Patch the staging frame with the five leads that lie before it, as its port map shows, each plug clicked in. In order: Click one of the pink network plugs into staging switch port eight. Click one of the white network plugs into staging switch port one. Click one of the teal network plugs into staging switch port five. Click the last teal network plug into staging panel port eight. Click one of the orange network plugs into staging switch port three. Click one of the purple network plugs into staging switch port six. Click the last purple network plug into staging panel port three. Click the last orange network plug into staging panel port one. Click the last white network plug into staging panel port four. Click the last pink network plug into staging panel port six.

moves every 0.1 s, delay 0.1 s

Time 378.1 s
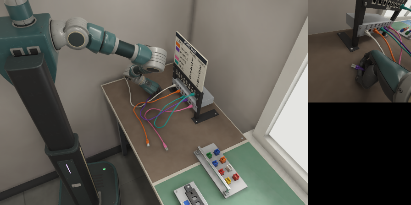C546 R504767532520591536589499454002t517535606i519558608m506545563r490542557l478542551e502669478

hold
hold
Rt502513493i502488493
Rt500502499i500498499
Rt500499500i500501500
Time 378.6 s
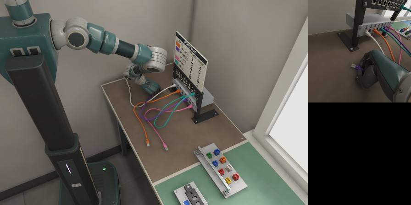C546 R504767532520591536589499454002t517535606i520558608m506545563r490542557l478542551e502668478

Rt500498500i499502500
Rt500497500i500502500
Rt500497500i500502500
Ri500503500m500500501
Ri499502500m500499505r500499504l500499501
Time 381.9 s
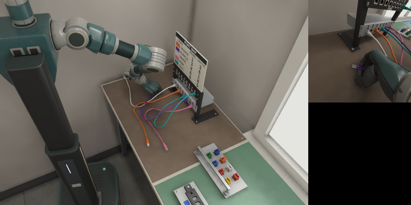C546 R505768533520591536589499454001t518535606i518559607m506543571r490540563l479539557e502669478

Rm500500497r500500497l501501498
Rm500500497r500500497l500500498
hold
R499501500m500500497r500501497l500500498
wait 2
R499498500m500501498r499501499l500501499
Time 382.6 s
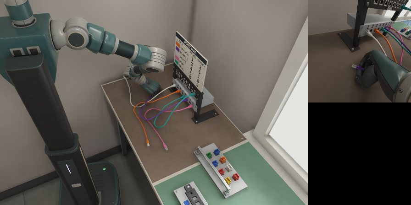C546 R505768533520591536589499454001t519535606i519559607m506543565r491541558l479540553e502669478

R499494500
R500488500t502519488i504481488r499501499l500501499
R500482498501501499500t501514492i503485492m500501498r500501499l500501499
R501475493504504498500t500510494i502489494r500501498l500501499
R504469488506507496500t500509495i502490495r500501499l500501499
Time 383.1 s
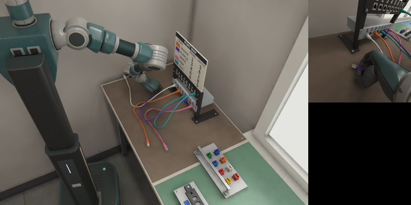C546 R505763534520591536589499454002t519535606i518559608m506545563r490542556l478541551e504666479

R506465483508511495500
R508464480508513495500t500511494i502489494m500500501r500501500
R511464478506514495500t501513493i503487492
R513464478504514496500t501515492i503485491
R515464477503513497500t501517490i503483489
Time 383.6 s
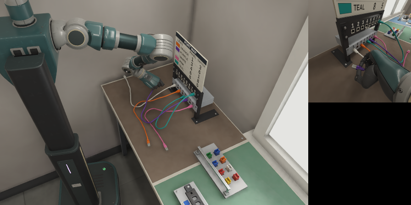C546 R509746526534584542579499438002t519535606i518558608m506545562r490543555l478542550e509651478

R516465476501513499500t502519488i504482488
R518468474500514500500t502521487i504480486
R519471473499515501500i503480486
R522476473498514502500
R524482475497513503500
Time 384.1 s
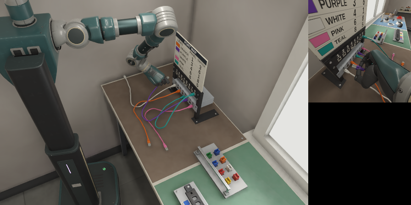C546 R518729513545582535562499422002t519535607i518558608m506545562r490543555l478542550e511624486

R524494486497509503500
R521505497499505502500
R515510503t501517489i503483489
R509507503t500512493i502487493m500500499r500501499
R504504502t500509494i502490494
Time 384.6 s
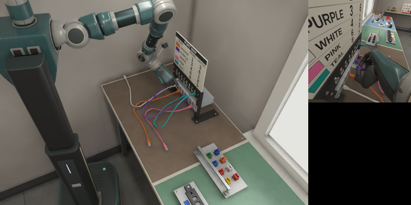C546 R529727507545585526551499414002t519535607i519558608m506545562r490543555l478542550e509614490

R501502501t500509495i502490494
Rm500500501r500500501
R500500500
hold
hold
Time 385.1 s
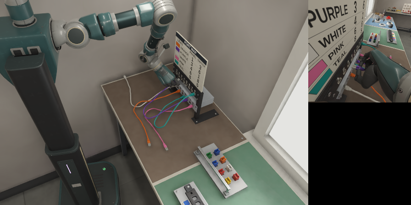C546 R531729508546585526551499414002t519535606i519558608m506545562r490544556l478542550e509616489

hold
R499499499499501500500
R501498501498501501500
R502498502497501501500
R502498503497501501500
R502499502497501501500
